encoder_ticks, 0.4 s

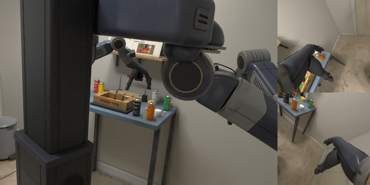R joints 70 70 -68 122 69 -84 21, 426 -220 226, 0 0 -100, 93 38 0, 96, tips 15 -12 123, 23 106 124, 6 106 125, -10 40 66, -21 39 60. L joints 70 69 -68 122 69 -84 21, 428 216 230, 2 -1 -100, -92 38 -2, 96, tips 15 12 123, 23 -106 124, 6 -106 125, -10 -40 67, -21 -39 60. Torso joints 598. Base. Camera -337 -417 460, 75 61 -25, 65 -75 11
2850,2842,1272,3440,2828,1092,2287,96,15,-12,123,23,106,124,6,106,125,-10,40,66,-21,39,60,2845,2838,1279,3439,2831,1098,2284,96,15,12,123,23,-106,124,6,-106,125,-10,-40,67,-21,-39,60,598,0,0,2048

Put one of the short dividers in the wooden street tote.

2850,2842,1272,3439,2828,1092,2287,96,15,-12,123,23,106,124,5,106,125,-10,40,66,-21,39,61,2851,2847,1268,3438,2832,1093,2290,96,15,12,123,23,-106,124,5,-106,125,-10,-41,67,-21,-39,61,598,0,0,2048
